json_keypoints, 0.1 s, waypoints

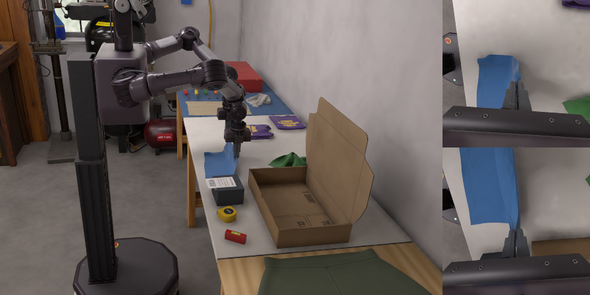R 516 -55 109, 0 1 -100, 100 1 0, 2. L 517 150 129, 0 0 -100, 100 1 0, 3. Base. Camera 157 -1594 902, 17 89 -43, 99 -17 4
{"right": {"points": [515.7, -55.5, 228.6, 504.4, -54.8, 108.6, 526.7, -54.6, 108.6]}, "left": {"points": [516.4, 150.4, 249.0, 528.2, 150.4, 129.0, 505.3, 150.3, 129.0]}, "base": [0.0, 0.0, 0.000]}

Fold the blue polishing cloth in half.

{"right": {"points": [509.4, -53.9, 226.8, 499.0, -53.6, 106.8, 519.6, -53.5, 106.8]}, "left": {"points": [514.2, 151.5, 242.2, 525.6, 152.2, 122.2, 504.1, 151.9, 122.1]}, "base": [-0.2, -0.7, 0.000]}
